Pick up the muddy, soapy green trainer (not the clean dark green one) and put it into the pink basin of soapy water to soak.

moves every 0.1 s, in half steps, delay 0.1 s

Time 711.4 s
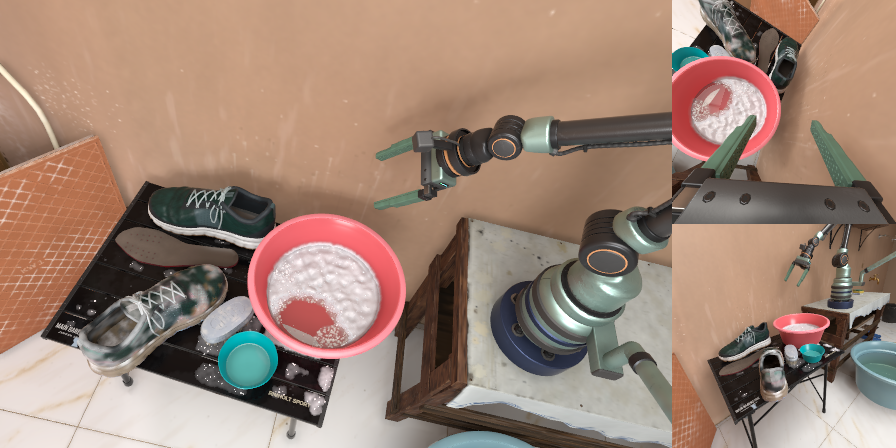C555 R544654377446580527501469595080

hold
R490504493502496501500
R476512484504488501500
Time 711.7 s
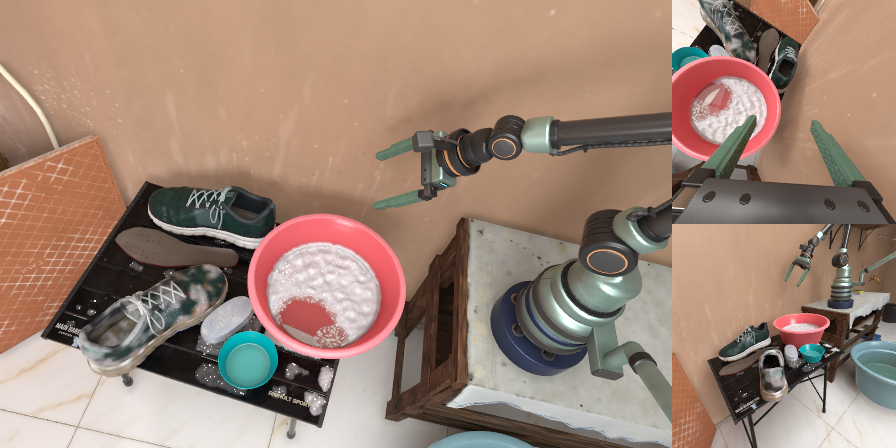C555 R544654377446580527501469595080

R459522470506482502500
R445530460508476502497
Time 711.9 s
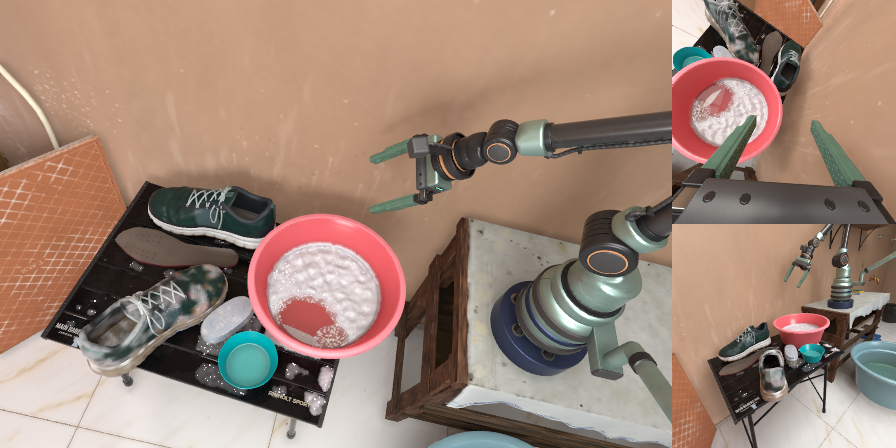C555 R540655375445579525496467594080

R429536446510470503500
R417542436511464504495
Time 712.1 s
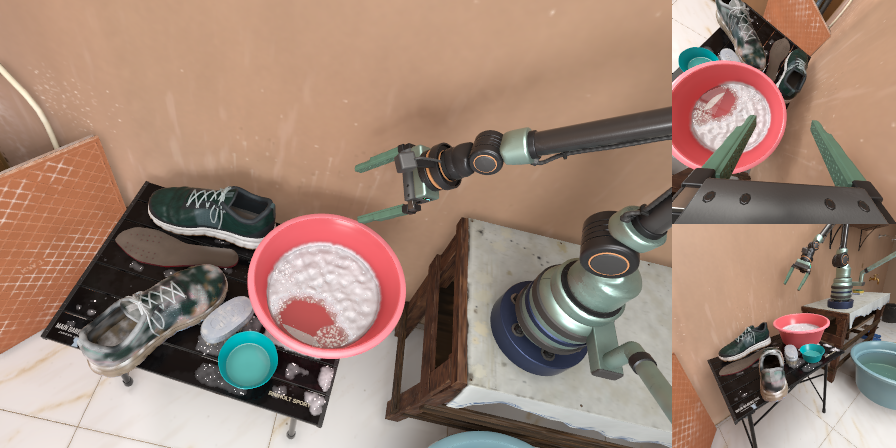C555 R534659370442578522488464593077

R409544428513462504500
R408546425513462506500
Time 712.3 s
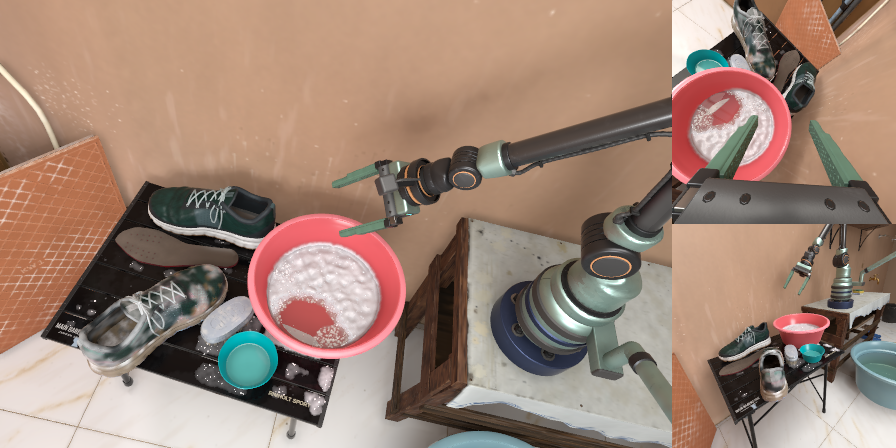C555 R526663364438577518476460589075

R407546423512464508500
R409546423512466508497
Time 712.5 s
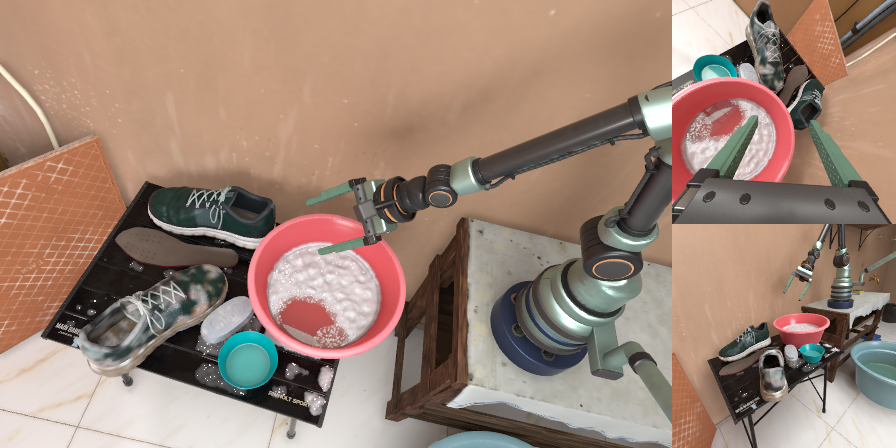C555 R516668357435575513466455583075

R407544423512466508500
R409544423514468509500
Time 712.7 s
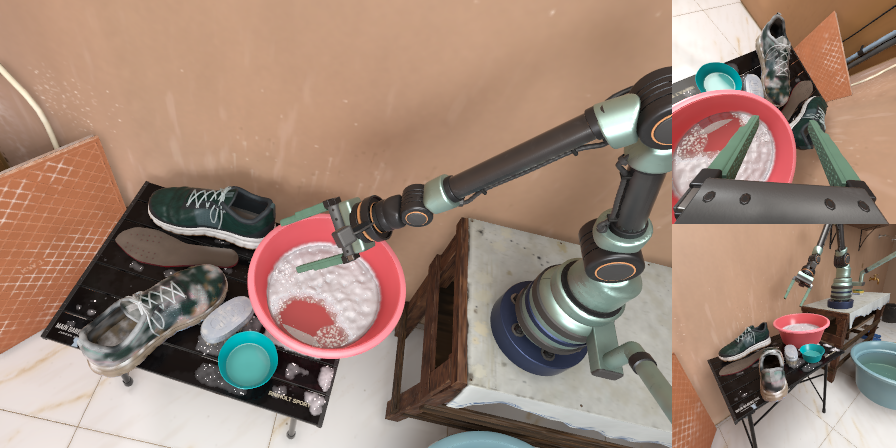C555 R507673349432573509457451576072

R408546425514470509500
R408548427512472508497
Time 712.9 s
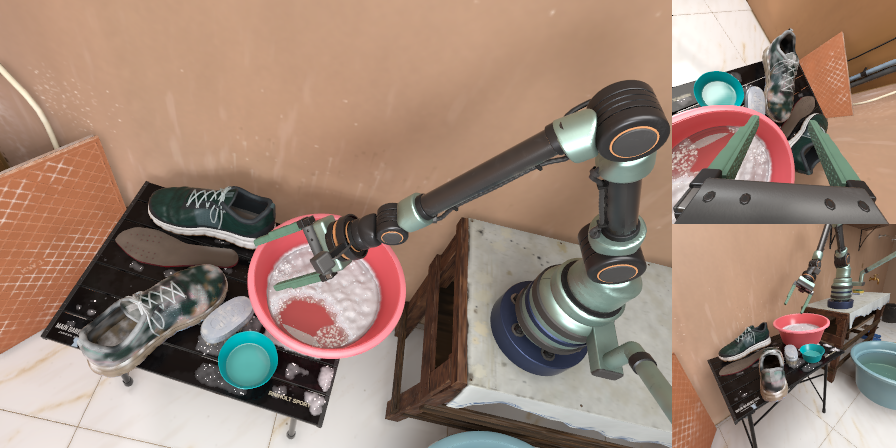C555 R497677342429570505451446568072

R406550431512474510500
R407550435513476511500
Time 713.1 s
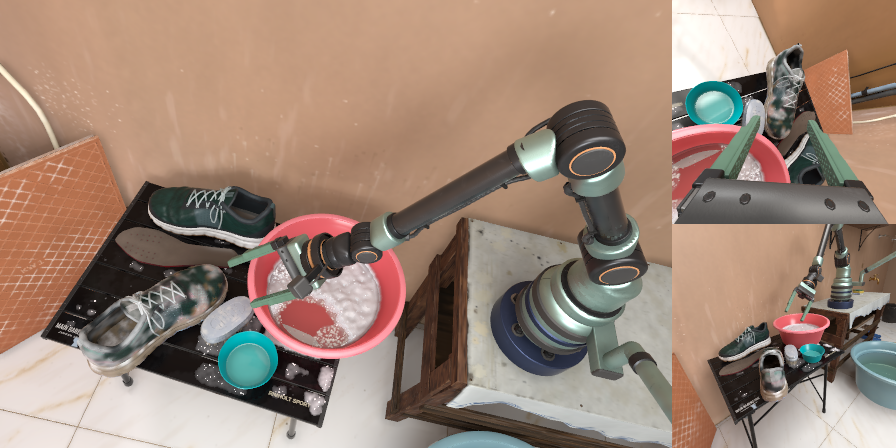C555 R488682335427568501446442561069

R408550440513478511500
R410548445512480510500
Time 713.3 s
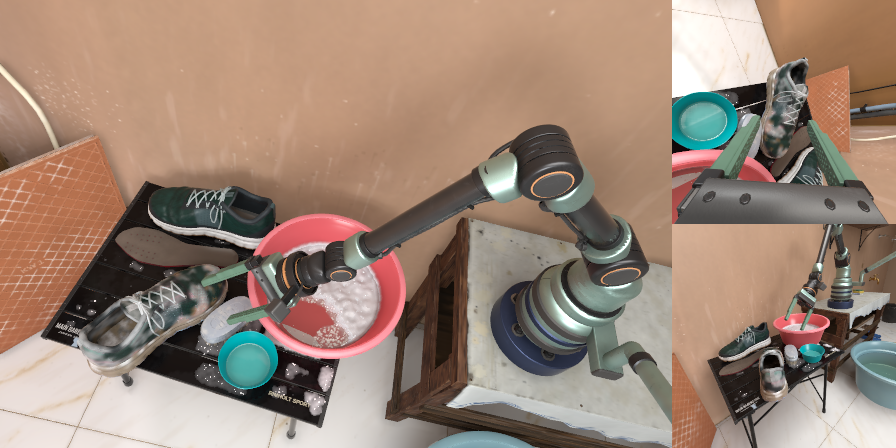C555 R478688328425566498443437553069

R420546454510484507500
R434540465510486507497
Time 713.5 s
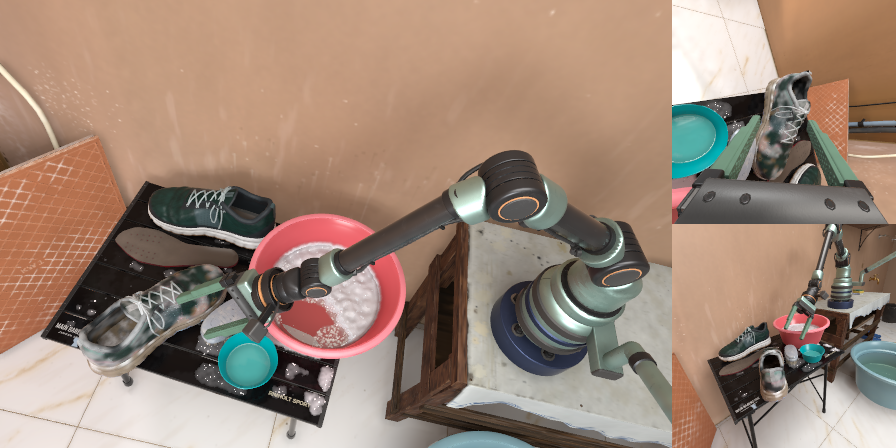C555 R469693323423563495442433546069

R447532475508490507500
R460522481505492506500
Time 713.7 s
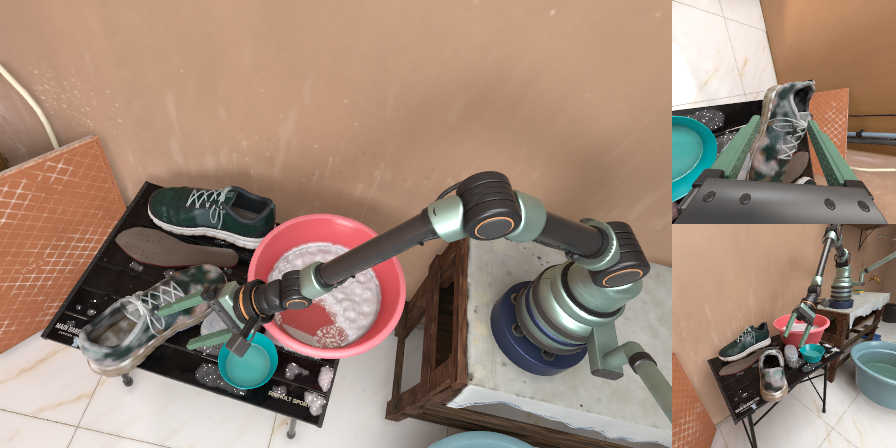C555 R462697320422562494441430541069

R474512490503496503500
hold
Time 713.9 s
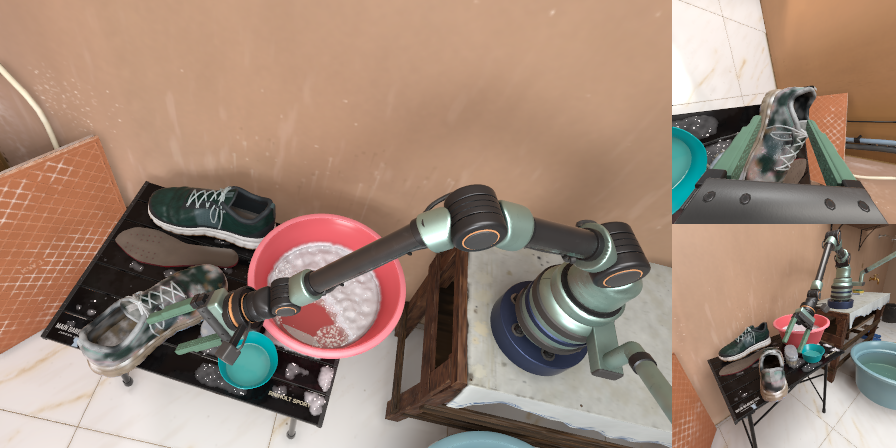C555 R459699318421561493442428539066

R498502499
hold
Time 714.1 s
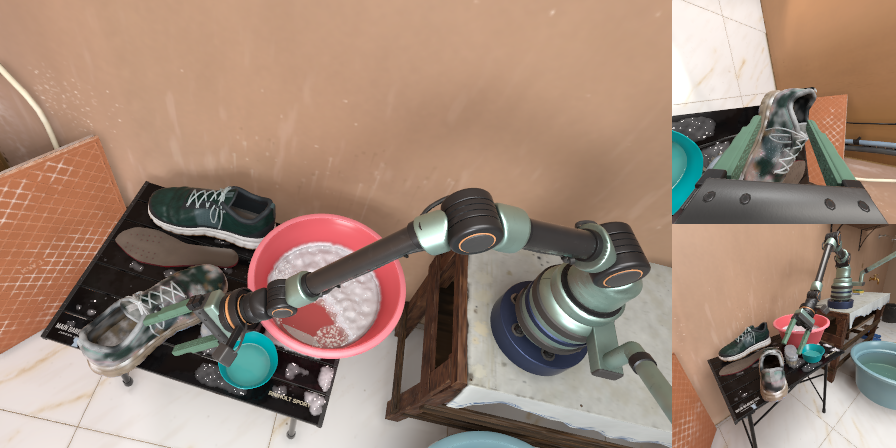C555 R458700318421561493442428538066

hold
hold
R489508501
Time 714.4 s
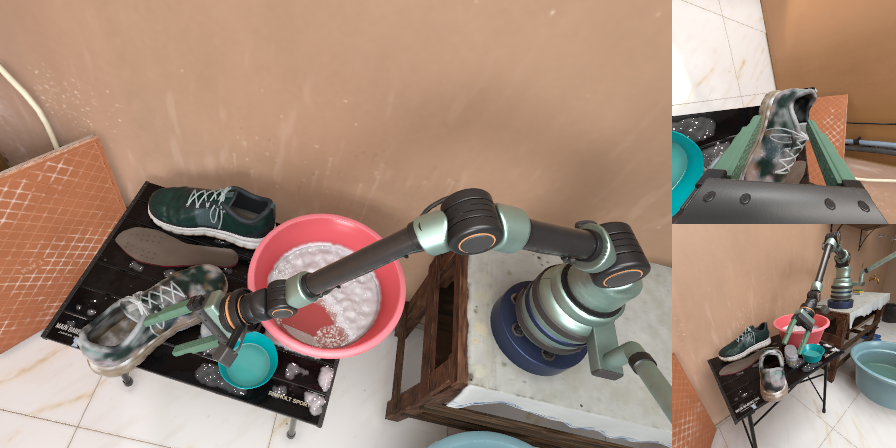C555 R458700318421561493442428538066

R477520499497502501500
R467528498
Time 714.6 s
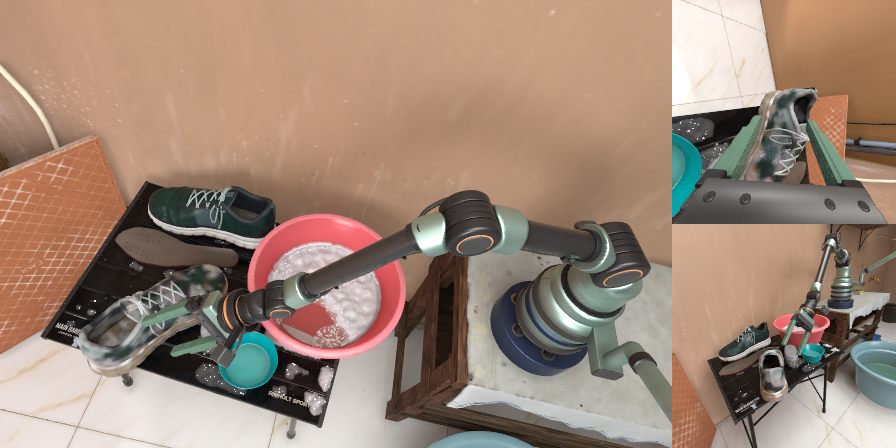C555 R456701318421561493442428538066

R461534498497502503500
R457536497497502501500
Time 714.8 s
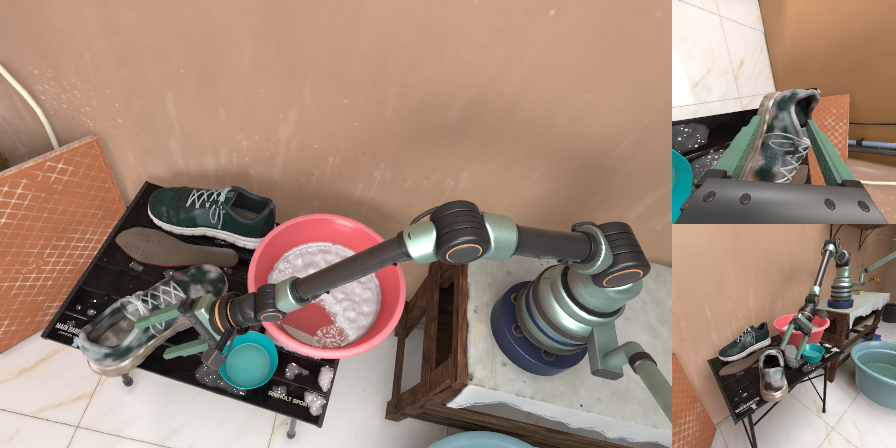C555 R453704318420560493443428540066

R455536496
R459530498
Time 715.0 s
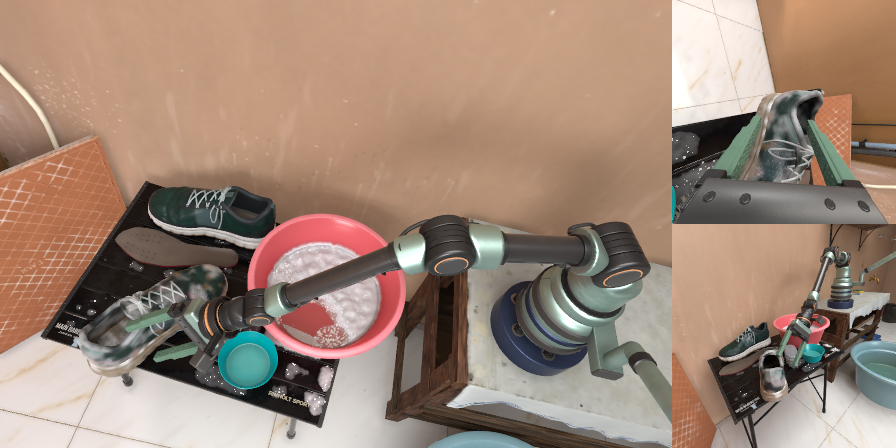C555 R448708317420560493443429541066

R467526498499500502500
R475518499
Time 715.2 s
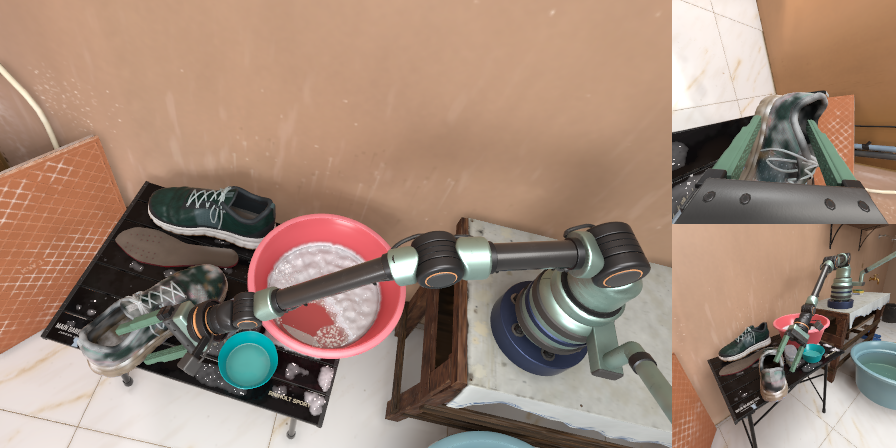C555 R444711317420560493443429541066

R484510497
R492504500
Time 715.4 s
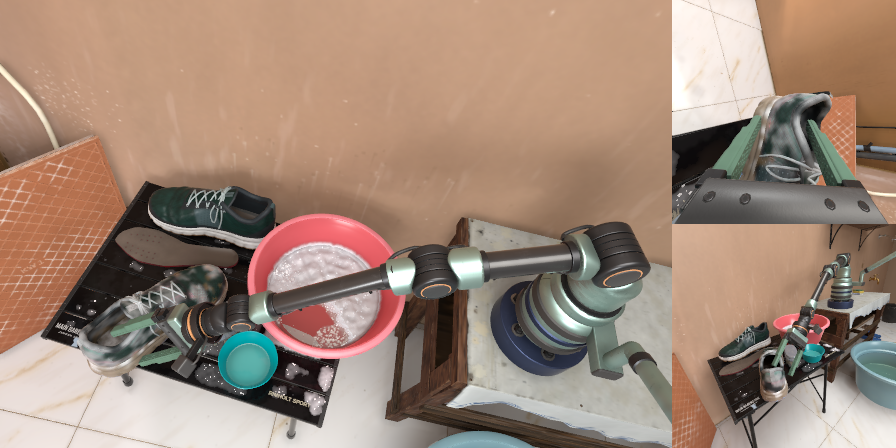C555 R442713317420559493444428541066

hold
hold
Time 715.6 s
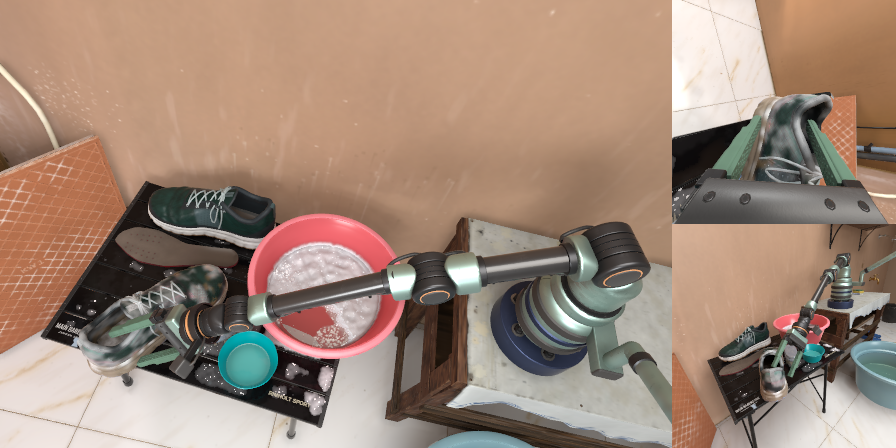C555 R441713317420559493444428541066

R500498500500500500460
R500498500500500500460
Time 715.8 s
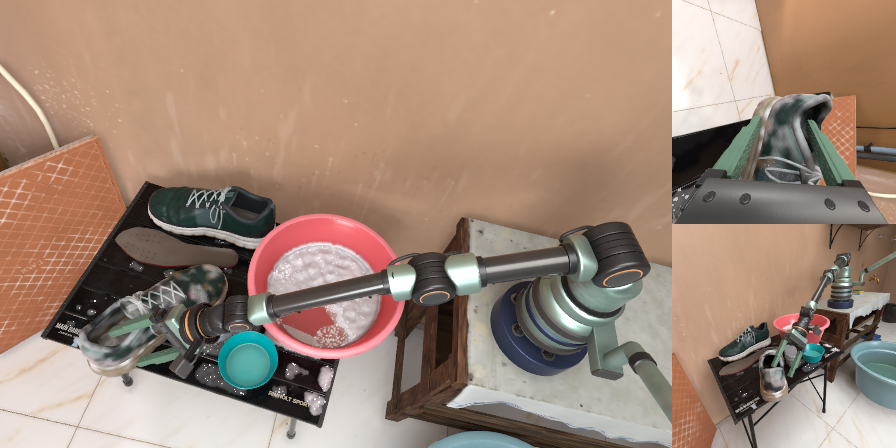C555 R441713317420559493444428541066

R500500500500500500460
R506512502501500498490
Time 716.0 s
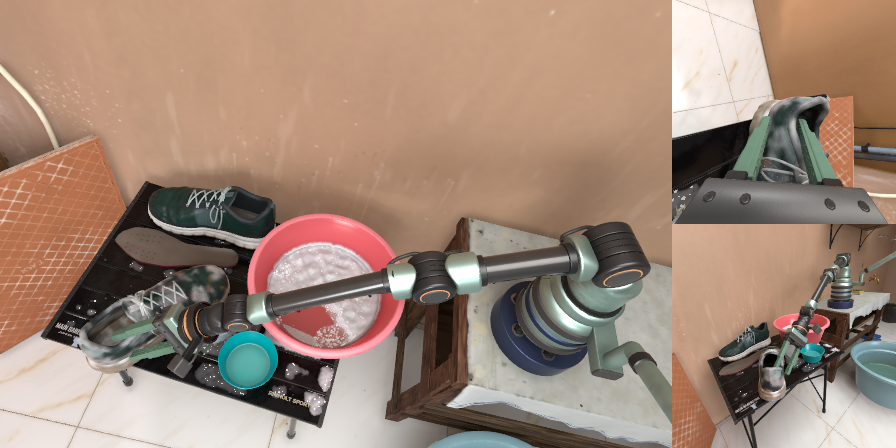C555 R440711316419559493444428541032

R505516506501500498490
R505516506501500498490
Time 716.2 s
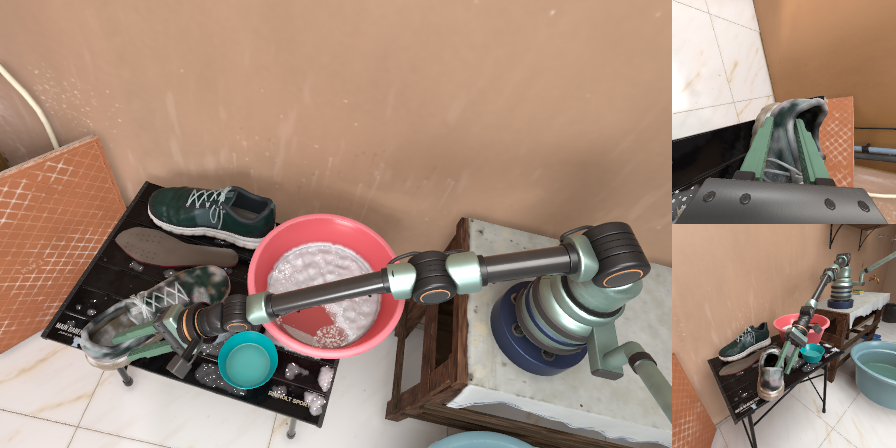C555 R440711316419559493444428541031

R505514504501500498490
R506516506503500499490
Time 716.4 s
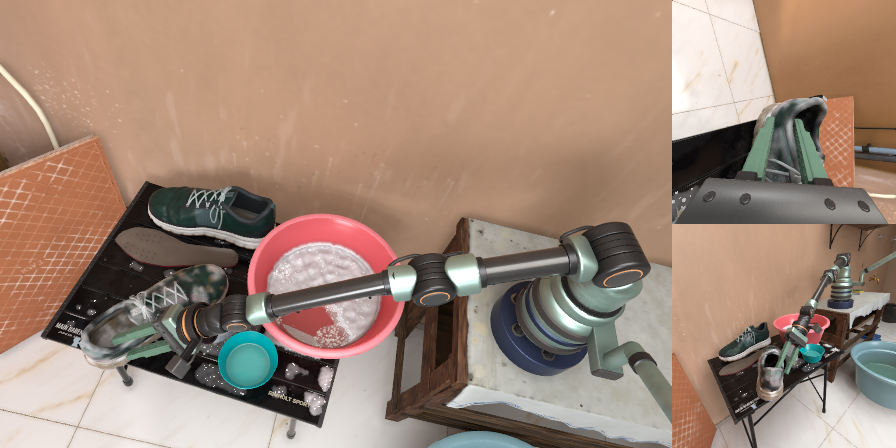C555 R440711316419559493444428542027

R506516506503500499490
R506516506503500499490
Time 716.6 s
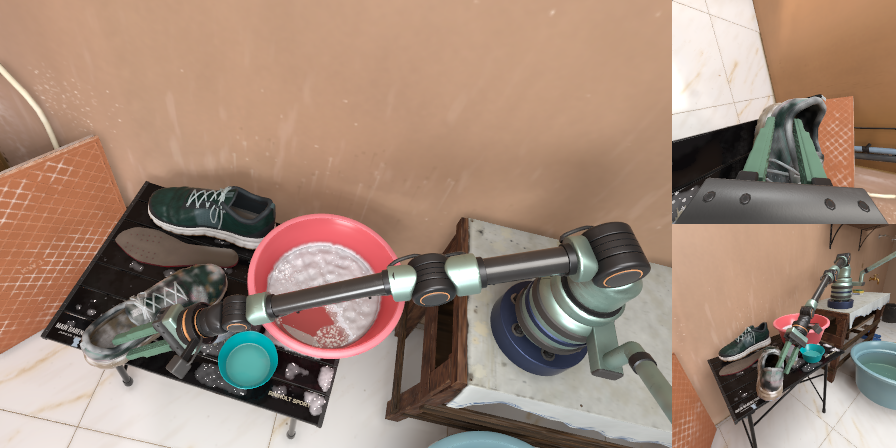C555 R440711316419559493444428542026

hold
hold
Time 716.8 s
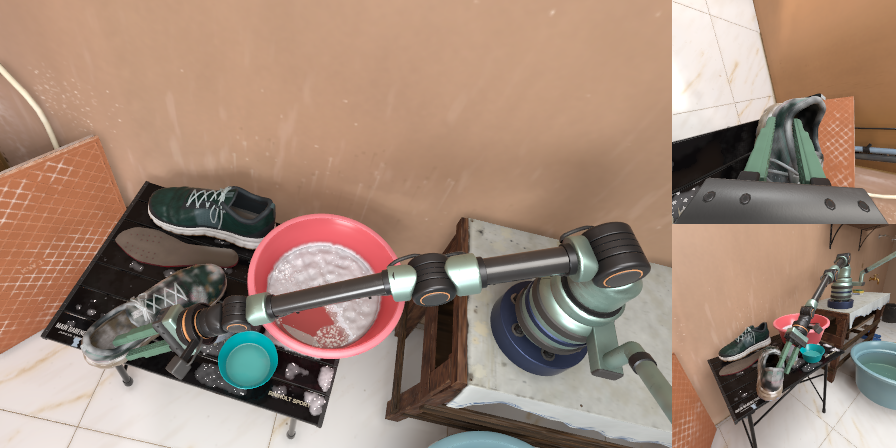C555 R440711316420559493444428542025

R505516510503500499490
hold
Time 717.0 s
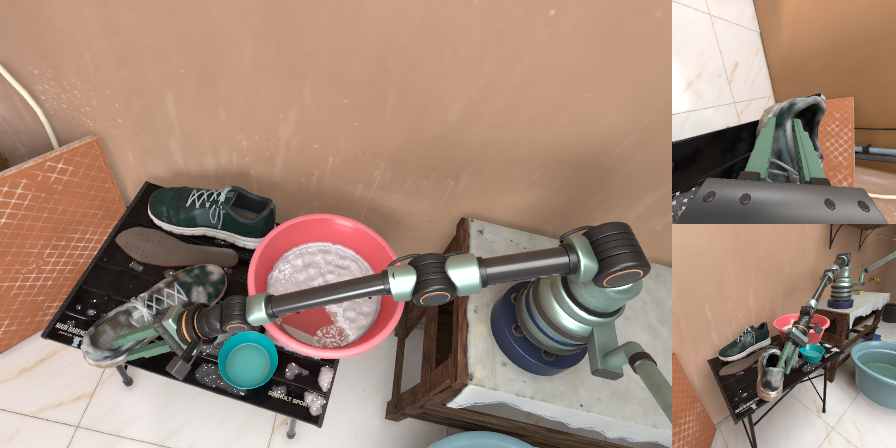C555 R440711316419559493444428542024

R505516510503500499490
R504510508503500499490
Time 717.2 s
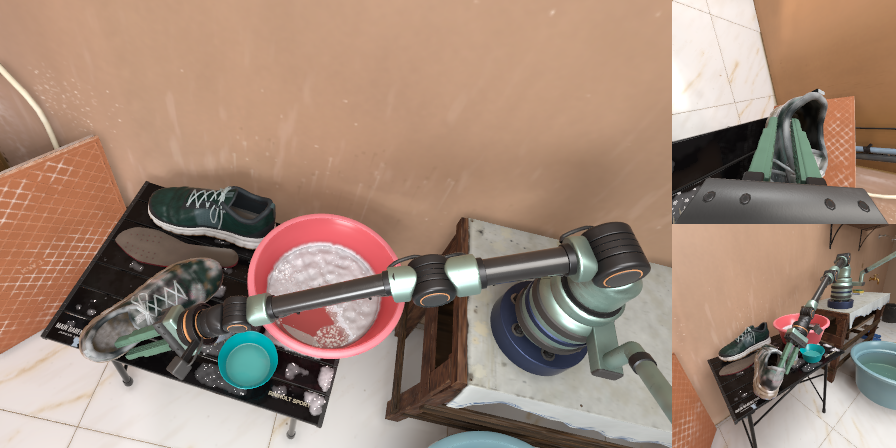C555 R440712316420559493444428542018

R505508506502500501491
R503508505500500500491
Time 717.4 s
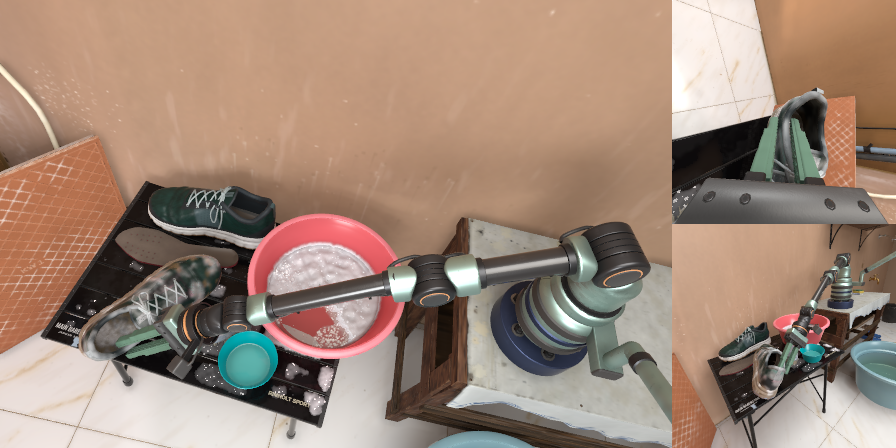C555 R441712316420559493443429541017

R501506503500500500500
R500496500
